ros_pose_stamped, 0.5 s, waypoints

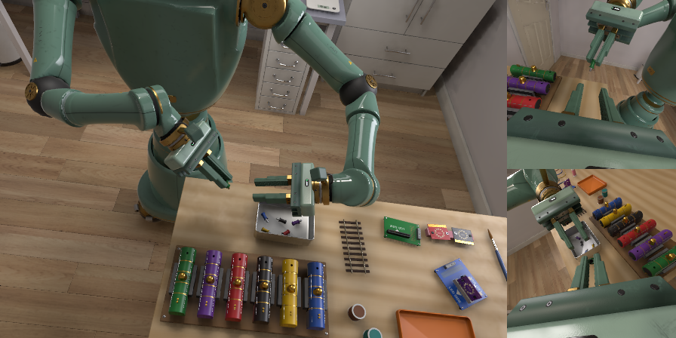R 451 221 157, 24 75 -62, 95 -32 -2, 10. L 446 302 131, 3 -95 -30, -100 -3 -2, 30. Camera 824 267 762, -56 2 -83, -13 98 11
right_pose: {position: {x: 0.4512, y: 0.2213, z: 0.1569}, orientation: {x: -0.733, y: -0.521, z: -0.349, w: 0.263}}
right_gripper: {position: 0.0104}
left_pose: {position: {x: 0.4461, y: 0.3018, z: 0.1310}, orientation: {x: 0.575, y: -0.566, z: 0.429, w: 0.406}}
left_gripper: {position: 0.0297}

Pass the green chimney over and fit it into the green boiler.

right_pose: {position: {x: 0.4913, y: 0.1642, z: 0.1483}, orientation: {x: -0.818, y: -0.422, z: -0.366, w: 0.138}}
right_gripper: {position: 0.0001}
left_pose: {position: {x: 0.4607, y: 0.3080, z: 0.2210}, orientation: {x: 0.617, y: -0.580, z: 0.404, w: 0.347}}
